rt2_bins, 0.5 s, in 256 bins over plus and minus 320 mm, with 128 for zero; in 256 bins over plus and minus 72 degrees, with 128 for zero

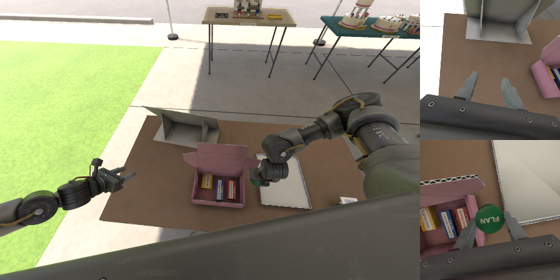R 354 -281 925, 20 -5 -98, -26 -97 0, 54. L 469 295 980, 61 -43 -67, -57 -82 0, 48. Base. Head -10 54. Camera 123 -13 1615, 58 -10 -81, -17 -98 0

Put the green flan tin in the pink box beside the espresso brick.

0 127 187 125 128 128 128 137 128 128 128 128 128 128 144 128 128 128 128 128
